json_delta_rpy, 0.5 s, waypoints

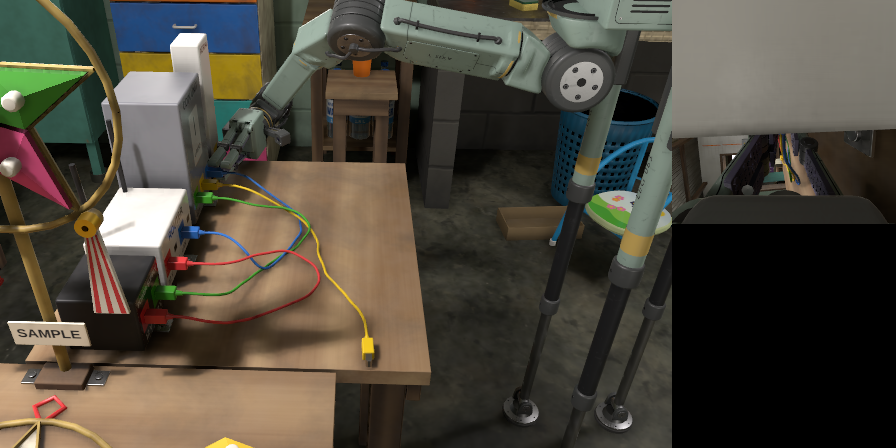R 825 13 842, 24 96 -11, -1 -11 -99, 14. Base. Camera 578 1016 1387, 3 -83 -55, -100 -4 0

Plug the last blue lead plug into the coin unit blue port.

{"arm": {"position": {"x": -2.0, "y": -0.1, "z": 0.0}, "rotation": {"roll": 0.0, "pitch": 0.0, "yaw": 0.6}, "grip": 0.20}, "base": {"forward": -0.3, "left": 0.1, "turn_left": 0.0}}
